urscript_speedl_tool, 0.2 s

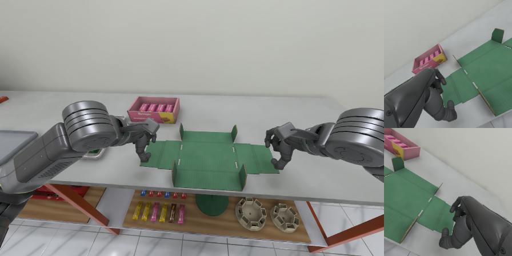R 227 356 273, -15 99 3, 7 -2 100, 26, tips 16 19 107, 16 77 108, 6 44 74, -10 40 66, -22 39 60. L -133 356 301, 15 99 1, -7 2 -100, 27, tips 16 -18 107, 16 -76 108, 7 -44 74, -10 -40 66, -21 -39 60. Base. Head 4 28. Camera 1220, -1 66 75, 100 2 0

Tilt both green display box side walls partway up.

speedl(in_tool([-0.176, 0.110, 0.050, 0.01, -0.30, -0.01]), a=5) # right
rq_move(174) # right
set_thumb([-0.005, -0.010, -0.001]) # right
set_index([0.000, 0.000, 0.000]) # right
set_middle([0.000, 0.000, 0.000]) # right
set_ring([0.000, 0.000, 0.000]) # right
set_little([0.000, 0.000, 0.000]) # right
speedl(in_tool([-0.177, -0.112, 0.045, 0.01, -0.30, -0.01]), a=5) # left
rq_move(176) # left
set_thumb([0.000, 0.000, 0.000]) # left
set_index([0.000, 0.000, 0.000]) # left
set_middle([0.000, 0.000, 0.000]) # left
set_ring([0.000, 0.000, 0.000]) # left
set_little([0.000, 0.000, 0.000]) # left
set_base([0.000, 0.000, 0.00])
set_head([0.00, 0.00])
